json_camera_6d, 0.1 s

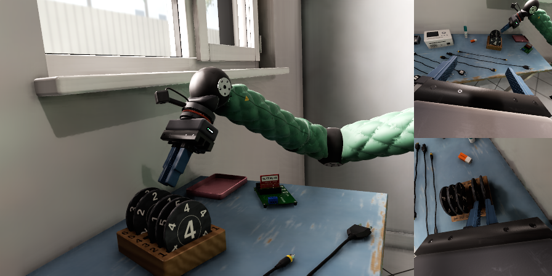R -73 77 628, -38 87 -32, -67 -2 74, 12. L 180 -10 139, -63 33 70, 72 -8 69, 110. Camera 292, -7 -98 -18
{"right": {"position": [-0.073, 0.077, 0.628], "rotation": [-0.638, -0.496, -0.589, -0.668, -0.025, 0.744], "gripper": 0.012}, "left": {"position": [0.180, -0.010, 0.139], "rotation": [-0.280, -0.942, 0.186, 0.723, -0.079, 0.686], "gripper": 0.110}}

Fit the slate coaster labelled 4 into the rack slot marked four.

{"right": {"position": [-0.046, 0.069, 0.605], "rotation": [-0.645, -0.486, -0.590, -0.667, -0.019, 0.745], "gripper": 0.012}, "left": {"position": [0.181, -0.010, 0.138], "rotation": [-0.279, -0.942, 0.185, 0.723, -0.079, 0.686], "gripper": 0.110}}
